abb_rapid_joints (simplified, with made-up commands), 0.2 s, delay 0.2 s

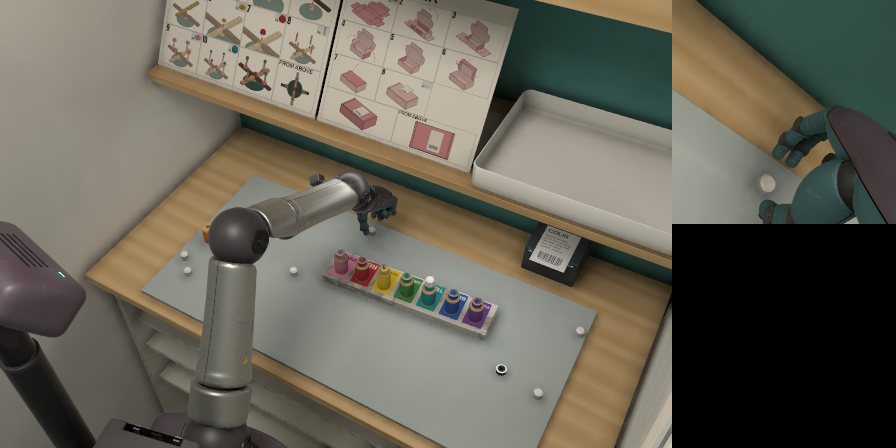R joints -5 42 -21 76 22 28 -11, 713 -85 48, 0 0 -100, 98 -21 0, 39, tips 15 20 125, 24 73 125, 6 74 125, -10 40 66, -22 39 59. Torso joints 588. Base. Camera -416 -421 1277, 65 24 -72, 31 -95 -4
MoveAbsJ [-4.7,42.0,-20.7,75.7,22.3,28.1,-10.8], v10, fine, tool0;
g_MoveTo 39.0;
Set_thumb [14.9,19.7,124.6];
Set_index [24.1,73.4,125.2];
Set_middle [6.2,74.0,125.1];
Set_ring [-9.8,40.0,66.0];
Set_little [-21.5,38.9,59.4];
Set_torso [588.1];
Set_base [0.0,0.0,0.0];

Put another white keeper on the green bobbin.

MoveAbsJ [-3.9,43.4,-19.4,77.1,22.9,25.1,-11.6], v40, fine, tool0;
g_MoveTo 12.2;
Set_thumb [14.9,33.6,123.7];
Set_index [23.3,62.4,125.4];
Set_middle [6.2,64.0,125.2];
Set_ring [-9.8,40.0,65.8];
Set_little [-21.3,38.8,59.4];
Set_base [0.1,0.2,0.0];
